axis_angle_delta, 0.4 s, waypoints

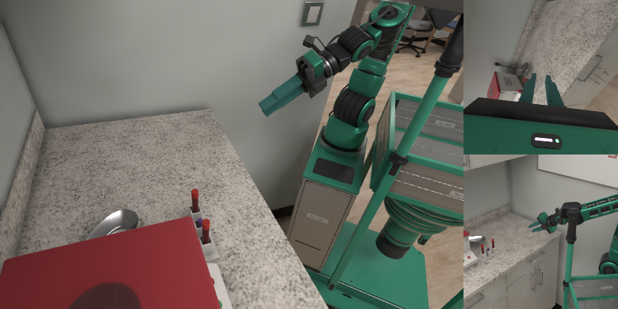R 481 397 216, 58 59 -56, -13 -62 -78, 25. Camera 303 1049 583, 29 -73 -62, -90 -42 6

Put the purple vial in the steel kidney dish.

position: -0.2 7.5 -2.2; rotation: -0.59 -0.59 0.56 30.0
